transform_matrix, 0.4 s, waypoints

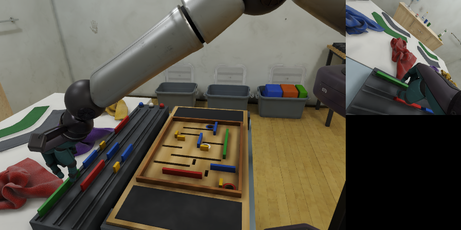R 791 -17 107, -1 0 -100, 87 -49 -1, 11, tips 15 28 125, 15 66 125, 7 43 74, -10 40 66, -21 39 60. Base. Camera 561 451 481, -7 -89 -45, -99 11 -6
matrix: 0.493 0.870 -0.013 0.791 0.870 -0.493 -0.005 -0.017 -0.010 -0.009 -1.000 0.107; gripper: 0.011; thumb: 0.015 0.028 0.125; index: 0.015 0.066 0.125; middle: 0.007 0.043 0.074; ring: -0.010 0.040 0.066; little: -0.021 0.039 0.060
base: 0.000 0.000 0.000

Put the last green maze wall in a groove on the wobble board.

matrix: 0.368 0.930 -0.003 0.814 0.930 -0.368 0.004 -0.017 0.002 -0.004 -1.000 0.091; little: -0.021 0.039 0.059
